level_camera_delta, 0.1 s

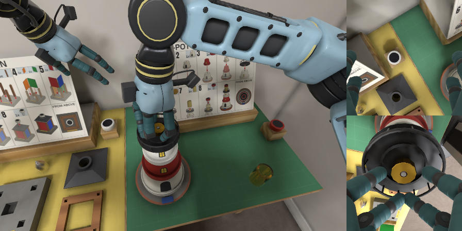R -49 281 215, -14 99 -7, 44 0 -90, 40, tips 18 -28 131, 19 28 131, -19 6 129, -19 -5 129. L -239 248 393, 14 91 40, 94 0 -33, 112, tips 18 64 131, 19 -64 131, -19 -64 131, -19 64 131. Base. Camera 1331, 0 74 67, 100 0 0

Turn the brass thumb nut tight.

R507501492500427500501t500499499i500500500m500491496r500509496 L500500500t500500500i500499500m500499500r500500500 B500500500
